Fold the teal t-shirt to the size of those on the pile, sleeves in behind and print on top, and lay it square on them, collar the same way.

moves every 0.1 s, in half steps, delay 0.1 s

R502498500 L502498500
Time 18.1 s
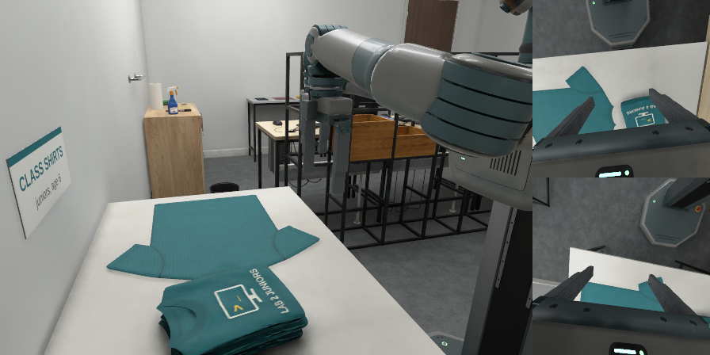C519 R535566530500600500530500405128e573516603 L527559428500600500530500405128e558509351

B501497500
L504498499 B504490499
R502498500 B509479498
B513469497
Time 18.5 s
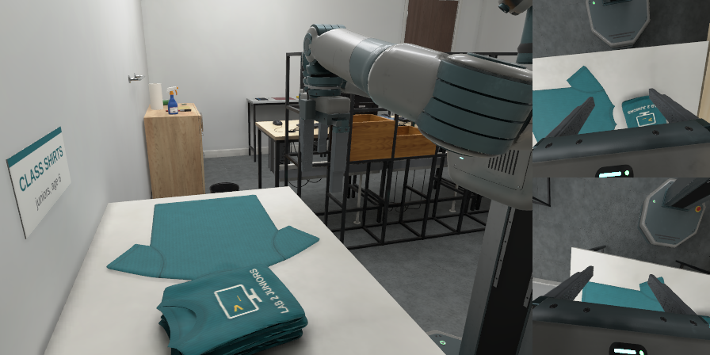C519 R532565533500600500530500405128e571516607 L524559431500600500530500405128e555509356

B517460496
B520452496
B522446495
L502498500 B523443495
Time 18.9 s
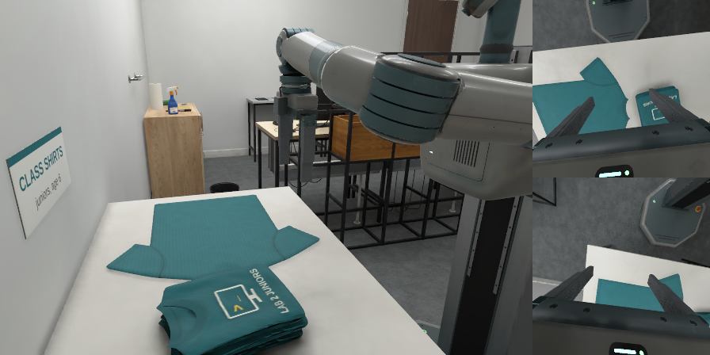C519 R518566552500600500529500404128e558516625 L509559451500600500529500404128e539509374

B525441494
B525440494
B524441494
B523444495
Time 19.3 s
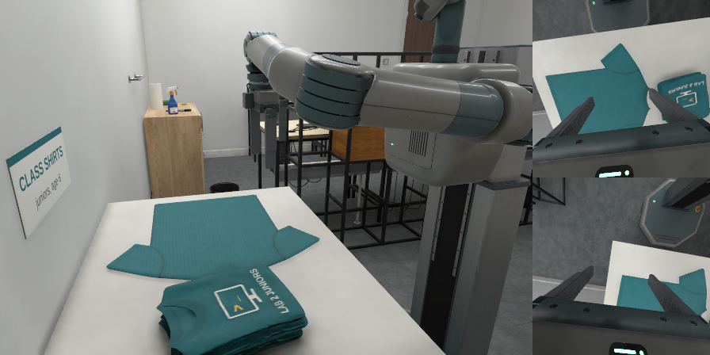C519 R502566577500600500527500404128e543516649 L490559475500600500527500404128e519509397

B521449496
B518456496
B515464496
B512472497
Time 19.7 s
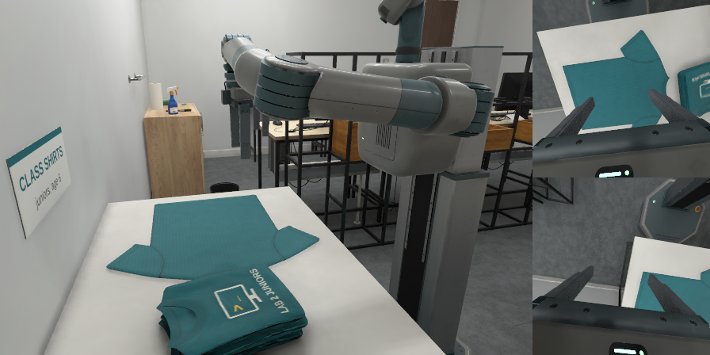C519 R490566595500600500526500403128e532516667 L477559494500600499526499403128e505509415

B508482499
B503493499
hold
hold
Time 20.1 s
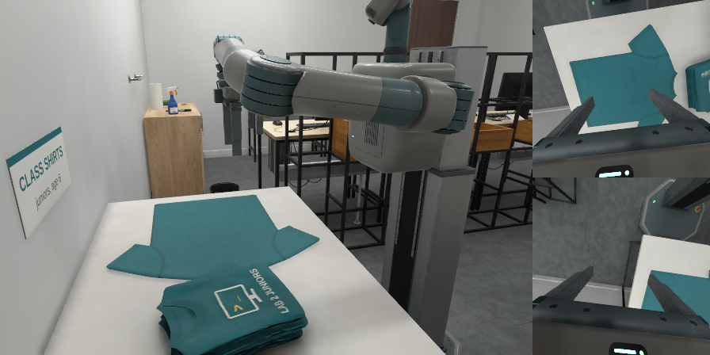C519 R487566599500600500525500403128e529515671 L474559498500600500525499403128e501509420

hold
hold
hold
hold
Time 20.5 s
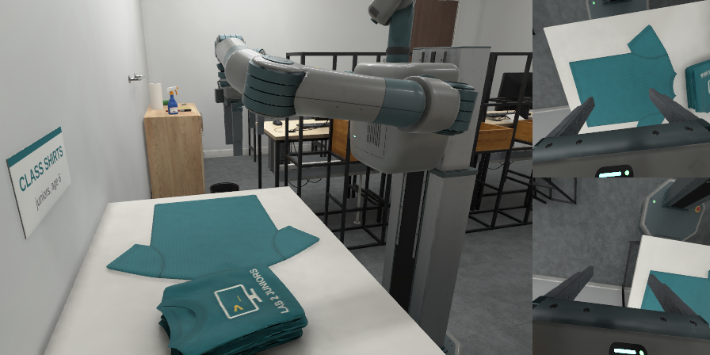C519 R487566599500600500525500403128e529516671 L474559498500600500526500403128e501509420

hold
hold
hold
hold
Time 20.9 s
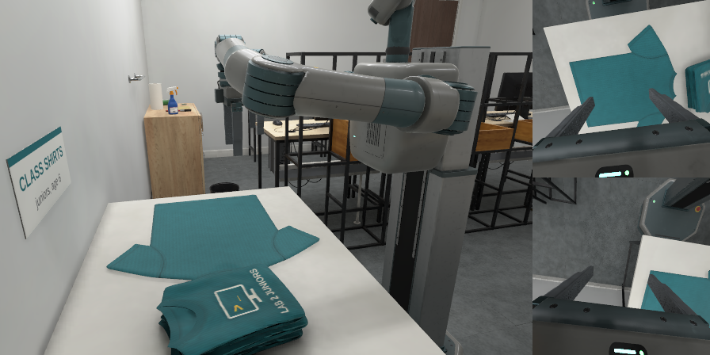C519 R487566599500600500525500403128e529516671 L474559498500600500526500403128e501509420

R501502494500506500497 L510504497500494500497e502494498
R502506486500514500492 L519508491500486500492e505490491
R501510480500520500500 L525512488500480500500e507494483
R500510476500522500494 L528514486500478500495
R500512474500524500500 L530518485500476500500
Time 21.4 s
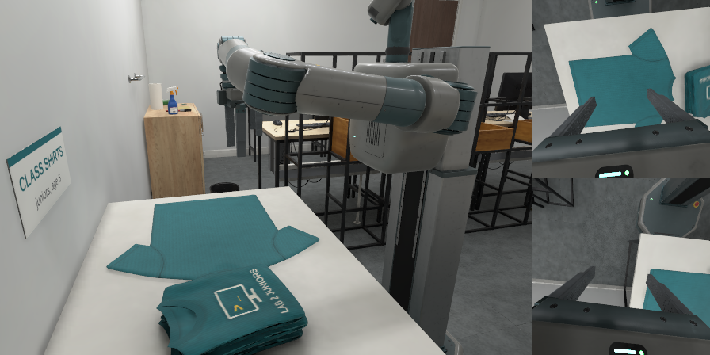C519 R487567597500600500517500401114e527514670 L477561497500600499534499406115e503508417

R500514472500526500494 L532518485500474500494
R499518470500528502500 L536522484500472500500
R499518468500530502493 L538524484500470500494
R499520468500532500500 L540526484502468500500
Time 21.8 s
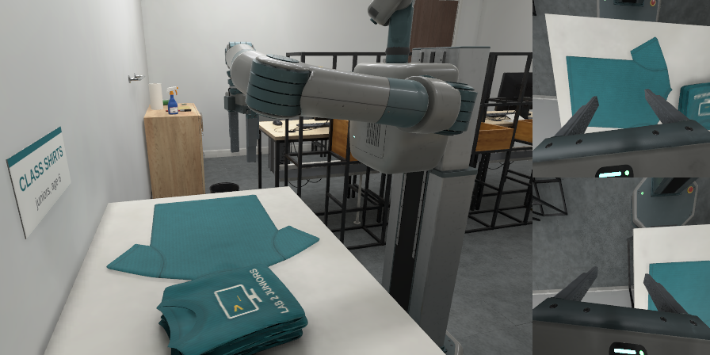C519 R486570592500600500501500400101e523512667 L482565495500600499549499413103e504510413

R499522466500534500493 L542528482502466500493
R499526464500536500500 L541530480500464500500
R500528462500536500493 L544532481500464500493
R498530462498538500500e466484477 L546536481500464500500
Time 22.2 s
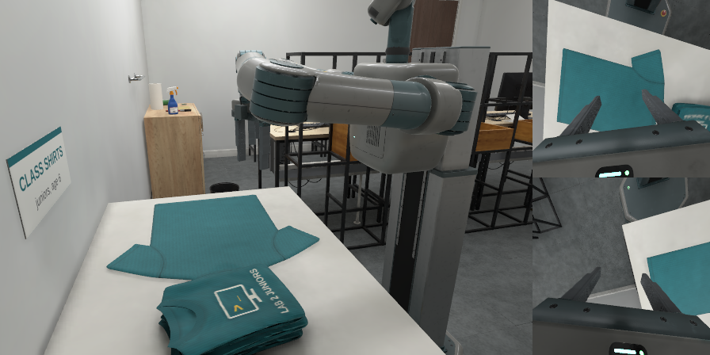C519 R486575586500600500479500402087e517510664 L489570492500600500566500425089e506512409

R498532462498538500492 L548538481500464500493
R498534462500538500500 L548542481500462498500
R500538462500538502492 L545544479500462498493
R498540460500538502500 L545546479500462500500
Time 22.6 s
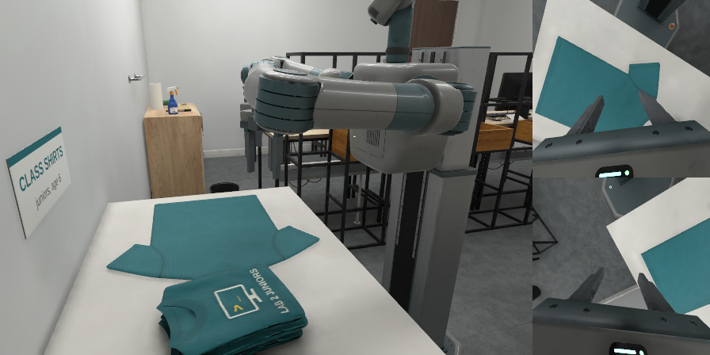C519 R485581579500600500457500410071e510507659 L497578489500600500582500443075e508516404

R498542460500538500493 L545550479500462500493
R498544462500538500500 L548550481502462500500
R498546462500538500493 L548554481502462500493
R498548462498538502500e458502466 L546554481500462500500
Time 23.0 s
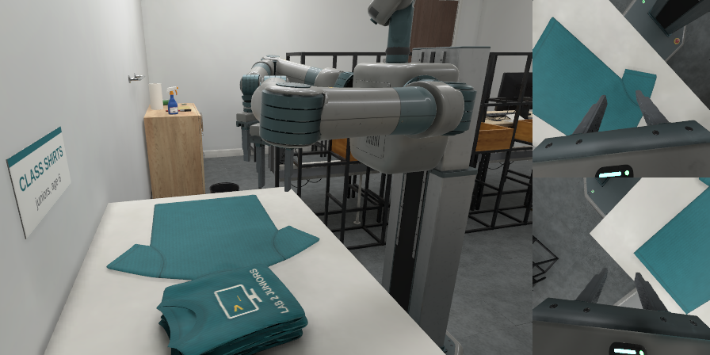C519 R484589573500600501436501423057e502507653 L505587485500600500593500464061e510522400

R498550462498538502493 L543554479500462500494
R499550464498536500500 L544556481500464500500e512538484
R499550464500536500494 L544556481500466500494e513540480
R499548466500534500500 L542556482500466500500e514544484
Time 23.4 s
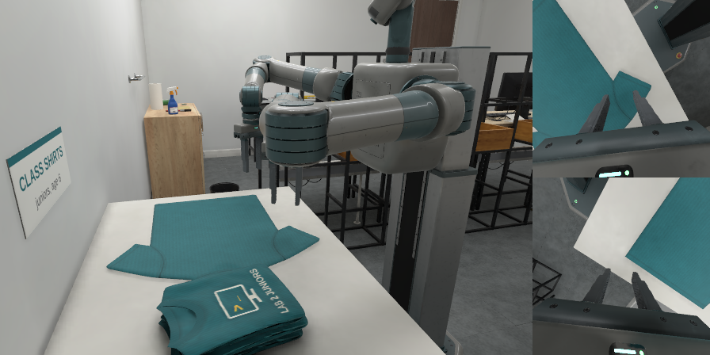C519 R484599566500600500420500440044e494509646 L513597482500600500599500486049e512529397

R499548468500532502494 L540554482500468500495e515548481
R499546470500530502500 L536550484500470500500e514544486
R499544470500528500496 L536548486500472500495
R500542472498526500500 L532544487500474500500
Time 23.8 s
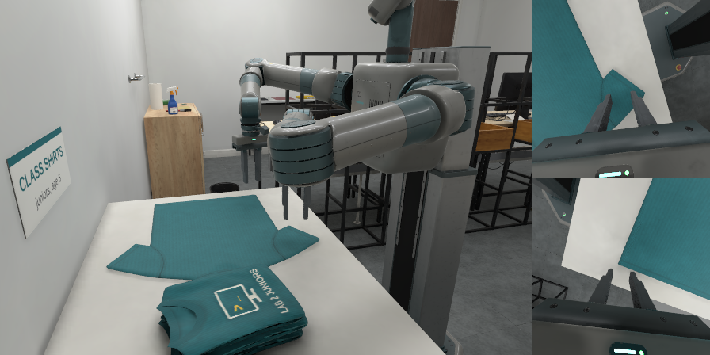C519 R483608560500600501410500457034e487512639 L519607479500600500600500506039e514537395

R498538474498524500496 L530542487500476500497
R501534478500522500500 L526538488500478500500
R501528480500520500500 L525534490500480500500
R500518486 L517520493
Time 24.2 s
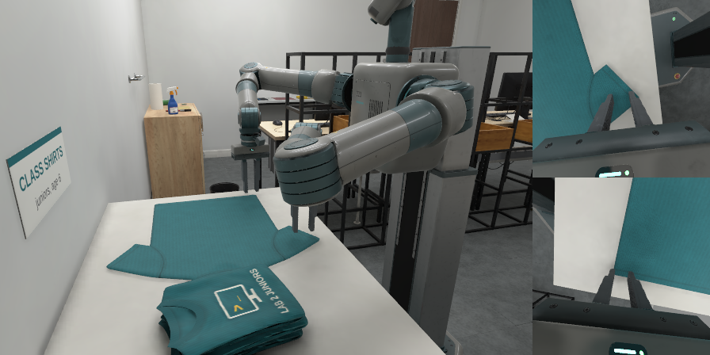C519 R483615556501600500404501471030e483516634 L524615477500600500598500521036e517545393

hold
hold
L502500500
hold
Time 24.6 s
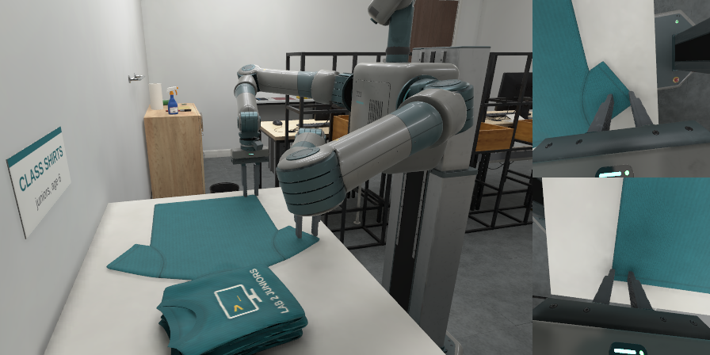C519 R483617555500600500403500475030e483517633 L526617477500600500597500525036e517546393

R504498499
hold
L504498497
hold
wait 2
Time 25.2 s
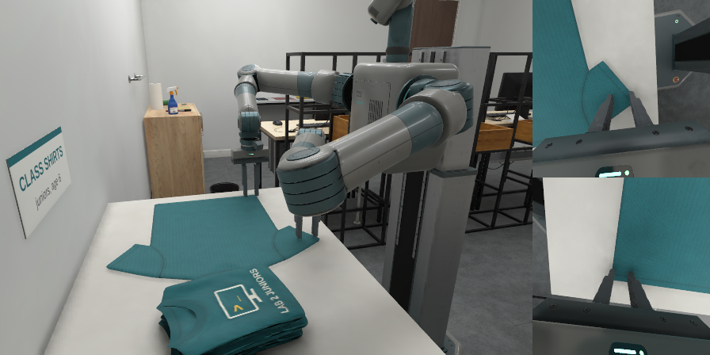C519 R483617555500600500403500474030e483517633 L526617476500600500597500525036e518546393

R502502500 L502502500
R500506500 L502506500
R500510500 L502510500
R500510498 L500510498
R502510498 L500510498
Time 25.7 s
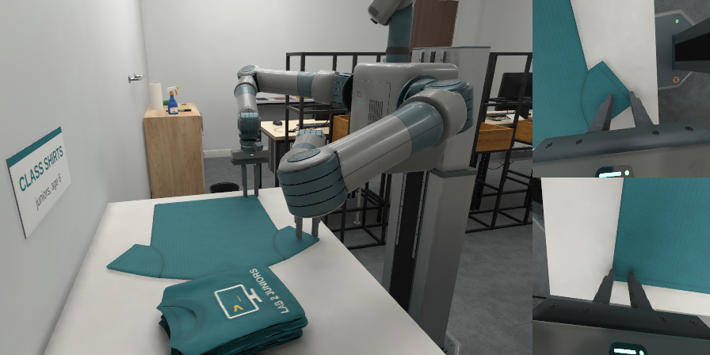C519 R483618555501600500403501475030e482518633 L526618476500600500597500525036e518547393

R502508498 L500510498
hold
hold
hold
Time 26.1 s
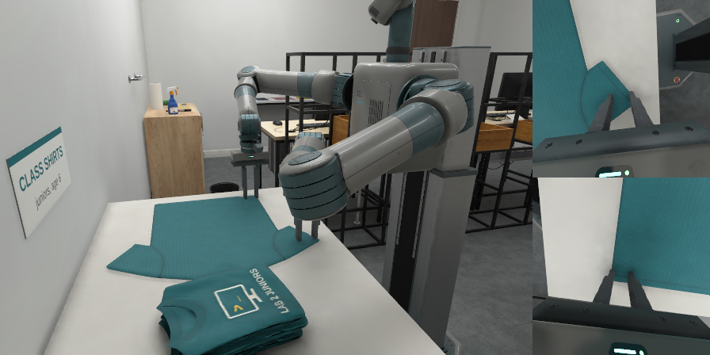C519 R483619555500600500403500475030e482519633 L526619476500600500597500525036e518548392

R500504498 L500504498
R498504498500500500494 L496502499500500500493
R496504499 L493502497
R496502499500500500494 L493502497500498500490
R496502499 L493502497
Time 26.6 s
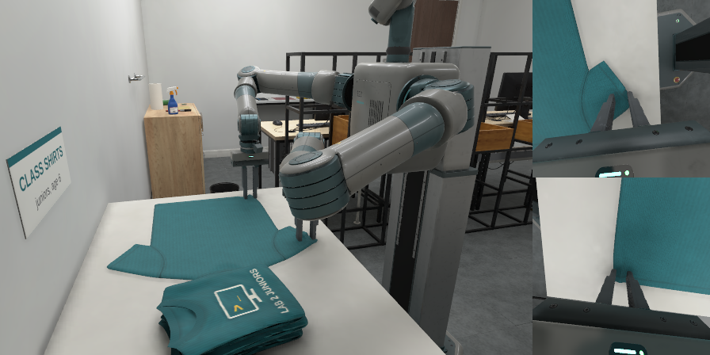C519 R482619554499600500403499475020e482519633 L525619476500600500597500525025e519548392

R498502498500500500495 L493502497500500502491
R496502499 L493502497
R496502499500500500496 L494502499500500500495
R495502497 L494502499500500500500
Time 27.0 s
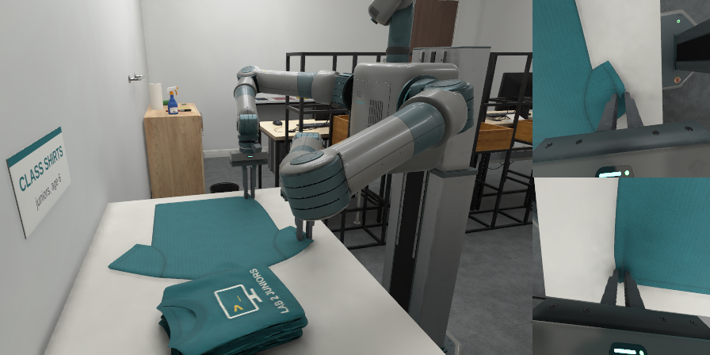C519 R481619554499600500403499475011e482519632 L524619476500600500597500525012e519547391

R495502497500500500497 L494502499500500500496
R495502497 L493502497
R496502499 L493502497
hold
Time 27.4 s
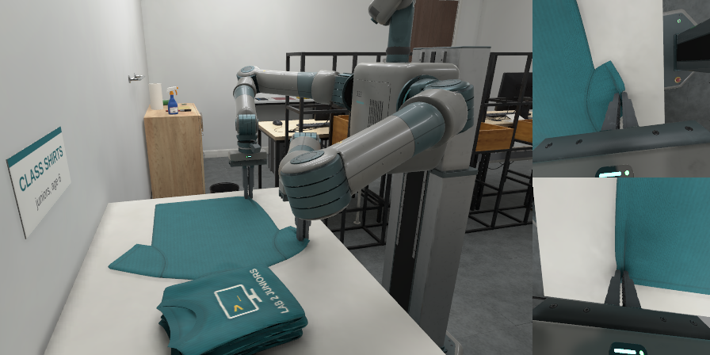C519 R480619554500600500403500475006e482519632 L522619475500600500597500525006e519547391

hold
hold
L500502500500500500495
hold
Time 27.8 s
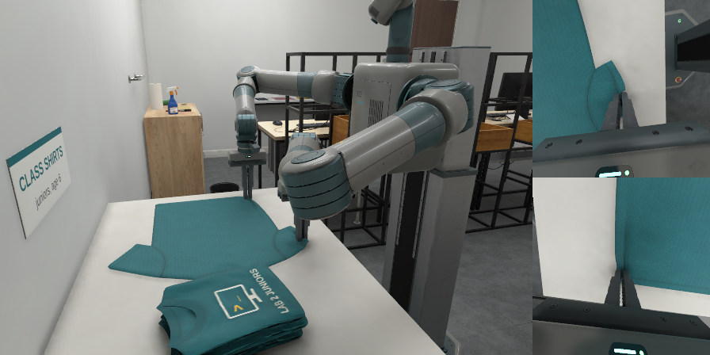C519 R480619554500600500403500474006e482519632 L522619475500600500597500525003e519547391

L502502500
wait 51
R500498500501500496500 L500484500502500498500
R498492498503500491500e492488487 L496466499501500494500
R496486499502502490500e494484489 L491452497503500491500
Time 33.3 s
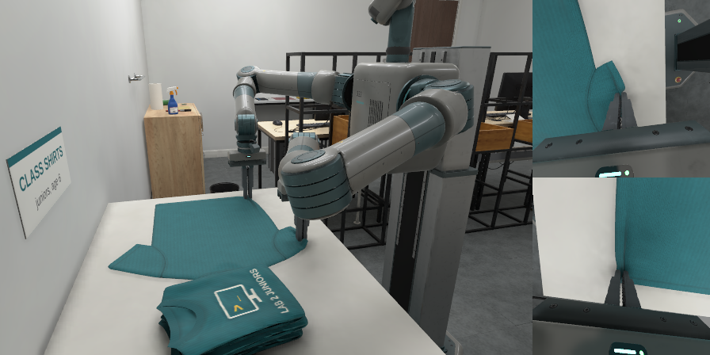C519 R480619554501600500403501475006e481518632 L522618475501600500597499525003e519545390

R495482497502500488500 L487446496502500490500e498452488
R495482497502500488500 L481448495502500490500
R493480497502500490500 L475448494502500490500
R491482497504500489500 L468452491502500490500
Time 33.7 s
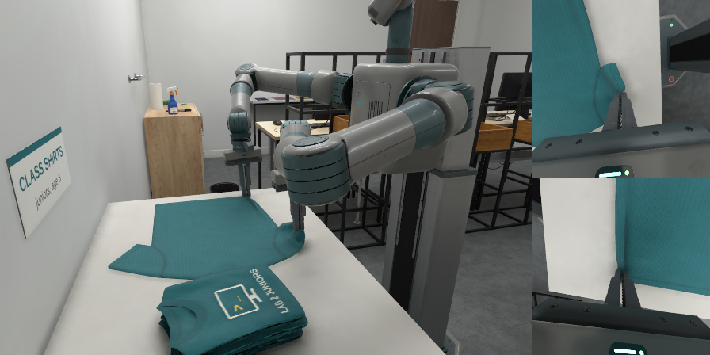C519 R478616554508600502404509475006e481515630 L519608474507600502597492525003e519537389

R487482496504500489500 L462454490502500490500
R485484494504500487500 L458456488502500490500
R485484494502500488500 L454460487502500490500
R485486494502500490500 L450464487502500490500
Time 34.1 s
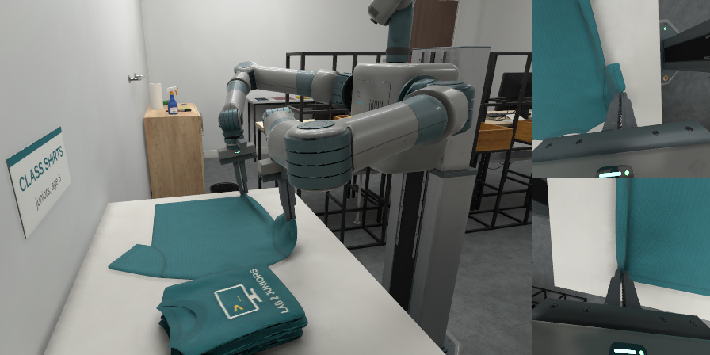C519 R476613553516599504405516475006e479514627 L511600473514599503596485525003e519532387

R483486494502500490500 L445468486502500490500
R481486495502500490500 L443472484502500490500
R481488495502500490500 L441476485502500490500
R481490495504500489500 L439480485502500490500
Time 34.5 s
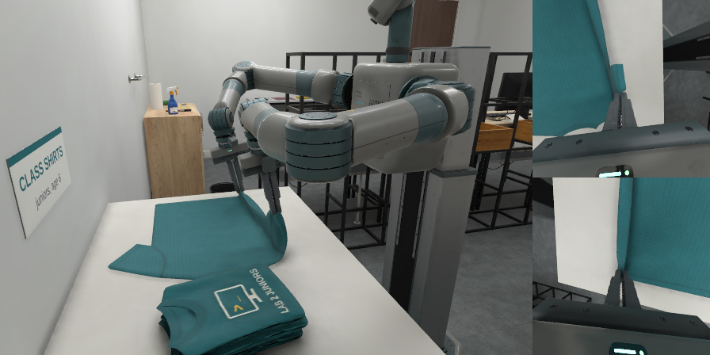C519 R472611552523597506406523476006e477513624 L501595470521598505594478524003e519529388

R481490493504500489500 L437486483503500491500
R479492493502500488500 L437490483503500491500
R481492493502500490500 L441494483503500491500
R487496496 L460498490
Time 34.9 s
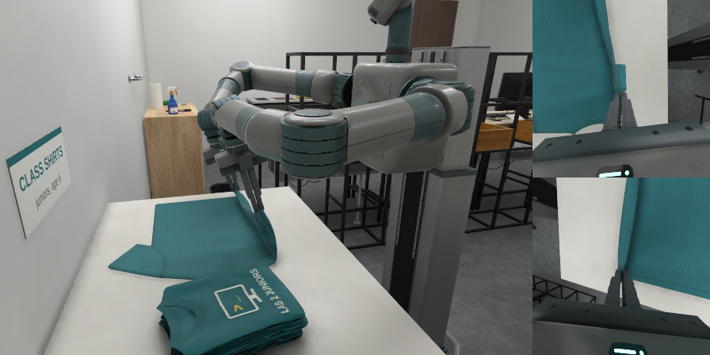C519 R468610551530595508408531476006e475514620 L490593467528596507593471524003e516529391

R495496497502500498500
R500498500 L498498498500500500500
hold
hold
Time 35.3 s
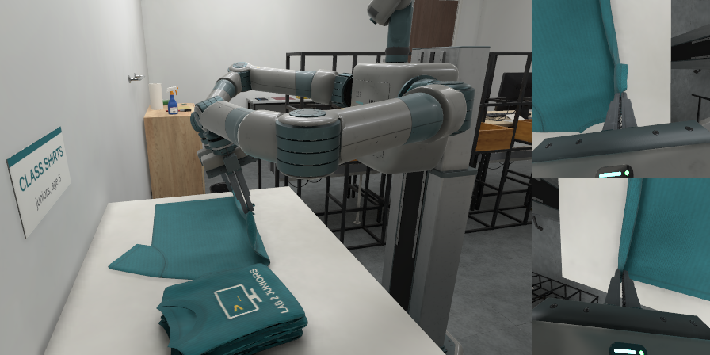C519 R467609551532594509409533476006e474514619 L486592466529595508592470524003e516529392

hold
R502498500
R504496499
hold
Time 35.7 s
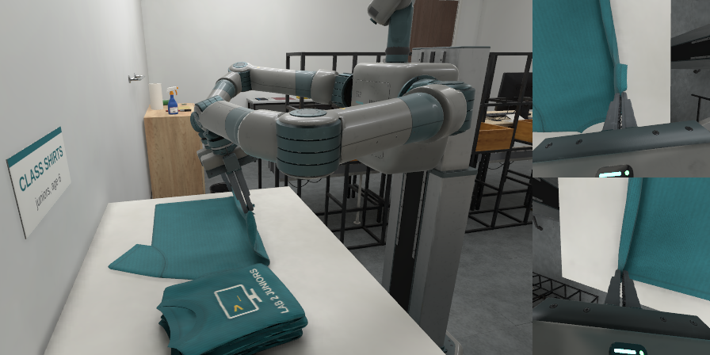C519 R467609551532594509409533476006e474514619 L486592466529595508592470524003e516529392

R504496499
hold
hold
hold
R493498497501500496500 L481502495501500496500
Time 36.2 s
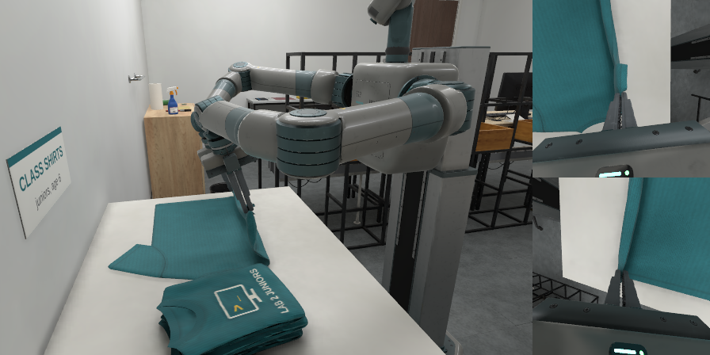C519 R467609551532594509409533476006e475514619 L486592466529595508592470524003e516529392

R487498496501500492500 L460506488501500494500
R481498495502500490500 L443512484502500490500
R481500495502500488500 L441516485502500490500
R483500494502500488500 L445520486502500490500e474508540
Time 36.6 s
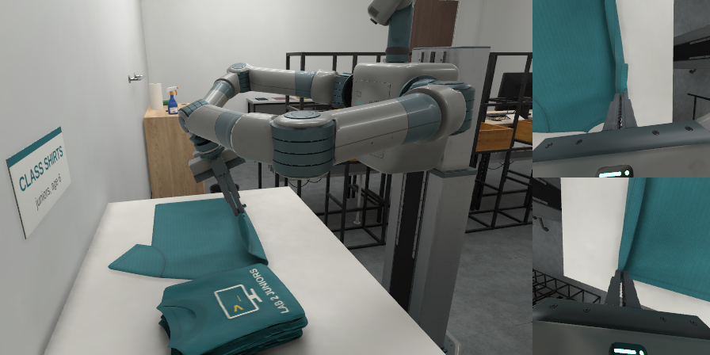C519 R464609550537592510411539477006e473516615 L477594464535593509590463523003e513531396

R485502492502500490500e485508466 L452522487503500491500
R485504494502500490500 L455528487501500492500
R487504494504500489500 L458532488501500492500
R490508498504500489500 L462538490503500491500
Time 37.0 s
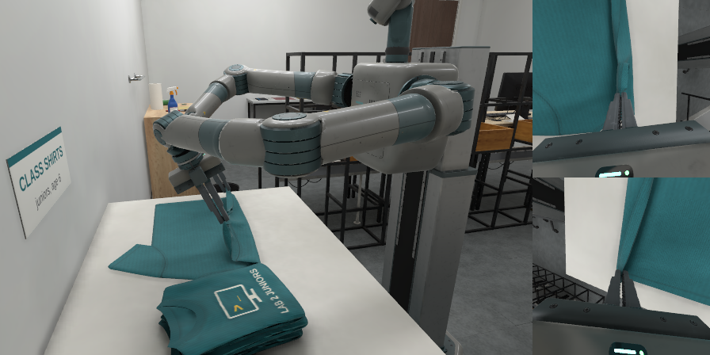C519 R461610549544589511414546478006e470517610 L468599461541591511588457523003e509533403

R491508497502500490500 L469540493503500491500
R491510497502500490500 L474542492503500491500
R493510497502500490500 L481544495501500492500
R497512496504500489500 L487546496502500490500
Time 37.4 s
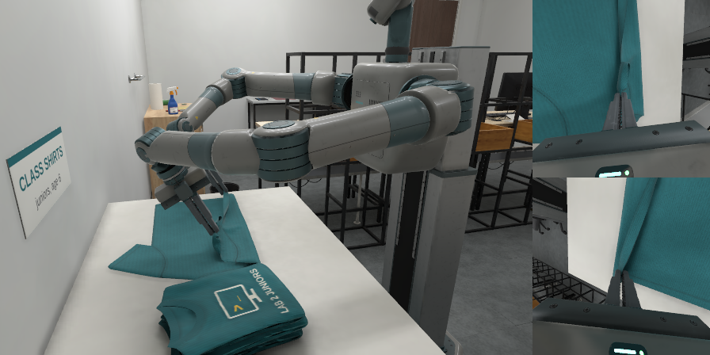C519 R459612548550585513417552479006e469520605 L463607460547588512585452522003e505538410

R500510498502500490500 L493546497502500490500
R500506498 L498530498
R502502500
hold
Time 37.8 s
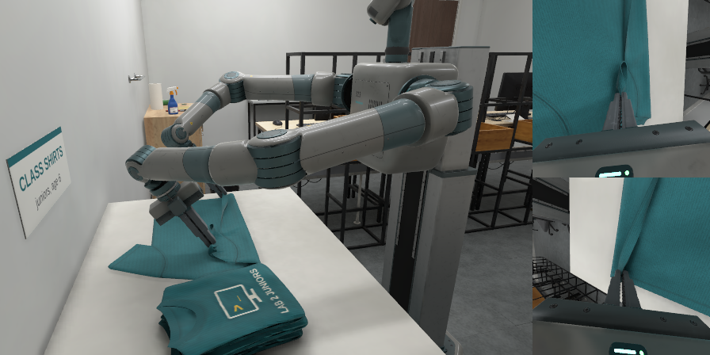C519 R459614548555583514420556479006e468523603 L461613460551585513582447521003e504542415

hold
R502498500
hold
L502500500
hold
R502498500 L504498499
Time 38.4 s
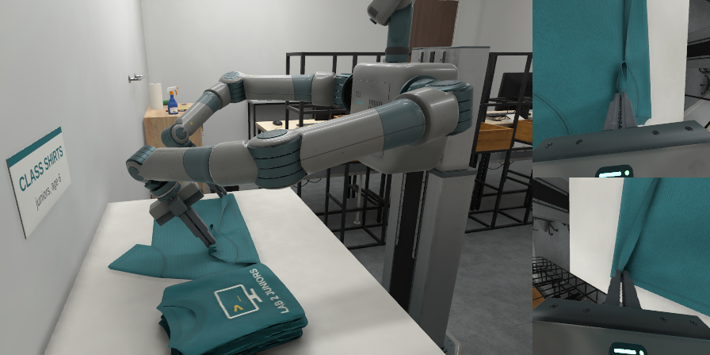C519 R459614548554583514420556479006e468523603 L461614460551585513582448521003e504542415

L508496501
R502500500 L512496502
L517496504
R502500500 L519496503
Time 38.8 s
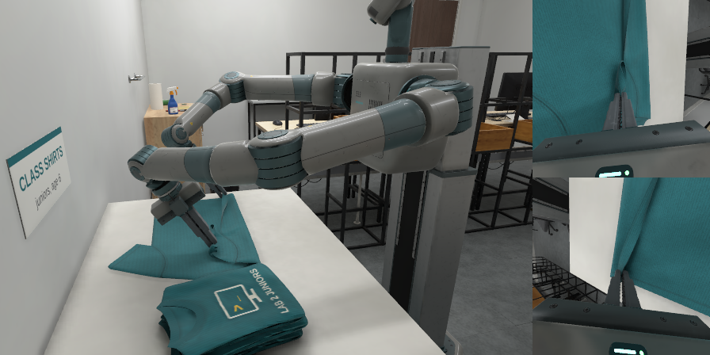C519 R459614548554583514420556479006e468523603 L463613460551585513583448521003e504542414

R502500500 L519496503
R502500500500500502503 L514498500498500502510
R500500498499500508500 L508500499497500509505
R498498498496500517508 L500500498496500515500
